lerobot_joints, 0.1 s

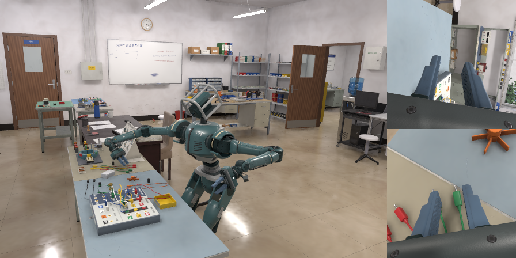R joints 69 70 -80 58 -58 108 -128, 377 -472 72, -34 60 -72, 89 46 -4, 30. L joints 95 122 -97 126 -106 20 -92, 398 502 233, 93 1 -36, 35 -25 90, 30. Torso joints 353. Base. Camera 1350 1415 846, -64 -73 -23, -76 65 2
{"right_j1.pos": 68.7, "right_j2.pos": 70.0, "right_j3.pos": -80.0, "right_j4.pos": 58.0, "right_j5.pos": -58.4, "right_j6.pos": 107.6, "right_j7.pos": -127.7, "right_grip.pos": 27, "left_j1.pos": 95.0, "left_j2.pos": 122.1, "left_j3.pos": -97.2, "left_j4.pos": 126.0, "left_j5.pos": -105.8, "left_j6.pos": 20.5, "left_j7.pos": -92.1, "left_grip.pos": 27, "t1.pos": 353.4, "forward.pos": 0.0, "left.pos": 0.0, "turn_left.pos": 0.0}

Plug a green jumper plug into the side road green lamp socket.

{"right_j1.pos": 65.7, "right_j2.pos": 68.5, "right_j3.pos": -80.1, "right_j4.pos": 56.7, "right_j5.pos": -58.6, "right_j6.pos": 105.5, "right_j7.pos": -133.8, "right_grip.pos": 27, "left_j1.pos": 94.9, "left_j2.pos": 122.2, "left_j3.pos": -97.2, "left_j4.pos": 126.0, "left_j5.pos": -105.8, "left_j6.pos": 20.3, "left_j7.pos": -92.2, "left_grip.pos": 27, "t1.pos": 353.7, "forward.pos": 0.0, "left.pos": 0.1, "turn_left.pos": 0.0}
